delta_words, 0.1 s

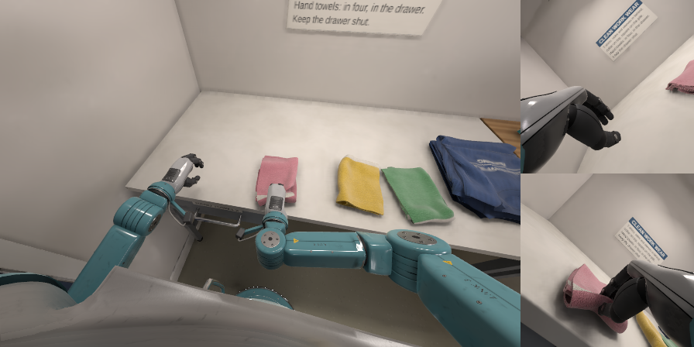R 51 507 305, 13 81 58, 17 -59 79, 2, tips 8 31 124, 21 46 124, 3 51 128. L -203 442 351, 13 79 60, -17 61 -77, 24, tips 15 -27 124, 21 -66 125, 4 -66 125. Base. Head 12 52. Camera 1366, 0 79 61, 100 0 0

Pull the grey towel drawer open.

R left 3 away 15 tipaway 0 close 2t511538483i497477486m502482490 L right 0 close 1t500501500i500499500m500500500 B487495500 E501500
